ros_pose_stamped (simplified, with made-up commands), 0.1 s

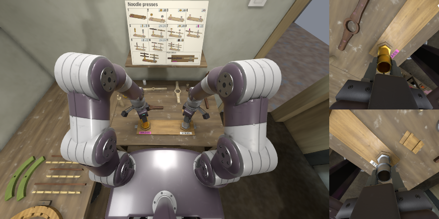R 347 -146 137, -1 0 -100, 80 -60 -1, 38. L 350 132 135, -1 0 -100, -89 -46 1, 38. Base. Head 0 57. Camera 11 0 750, 55 0 -84, 0 -100 0
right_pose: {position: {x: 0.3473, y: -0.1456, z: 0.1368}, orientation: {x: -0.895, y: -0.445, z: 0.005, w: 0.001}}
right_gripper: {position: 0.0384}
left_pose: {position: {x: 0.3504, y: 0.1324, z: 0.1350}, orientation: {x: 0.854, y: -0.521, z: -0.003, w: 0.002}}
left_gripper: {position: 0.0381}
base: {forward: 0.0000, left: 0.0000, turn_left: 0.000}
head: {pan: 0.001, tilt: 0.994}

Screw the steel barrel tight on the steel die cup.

right_pose: {position: {x: 0.3480, y: -0.1451, z: 0.1363}, orientation: {x: -0.976, y: -0.216, z: 0.006, w: 0.000}}
right_gripper: {position: 0.0325}
left_pose: {position: {x: 0.3499, y: 0.1320, z: 0.1343}, orientation: {x: 0.703, y: -0.712, z: 0.001, w: 0.000}}
left_gripper: {position: 0.0278}
base: {forward: -0.0001, left: 0.0000, turn_left: 0.000}
head: {pan: -0.001, tilt: 0.993}
